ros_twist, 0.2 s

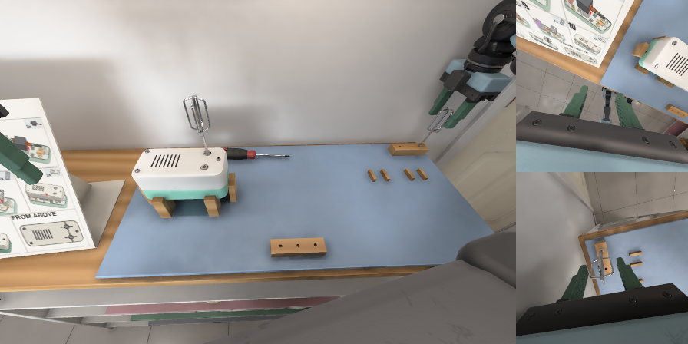R 507 -606 137, -1 -1 -100, -98 21 0, 52. L 439 259 230, 0 0 -100, 0 -100 0, 50. Base. Head -15 48. Camera 190 -20 429, 65 -17 -74, -26 -97 0

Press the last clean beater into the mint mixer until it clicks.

right_twist: {linear: {x: 0.000, y: -0.001, z: -0.015}, angular: {x: 0.00, y: 0.00, z: 0.00}}
right_gripper: {position: 0.052}
left_twist: {linear: {x: 0.000, y: 0.000, z: 0.000}, angular: {x: 0.00, y: 0.00, z: 0.00}}
left_gripper: {position: 0.050}
cmd_vel: {linear: {x: 0.000, y: 0.000}, angular: {z: 0.00}}
head: {pan: 0.00, tilt: 0.00}
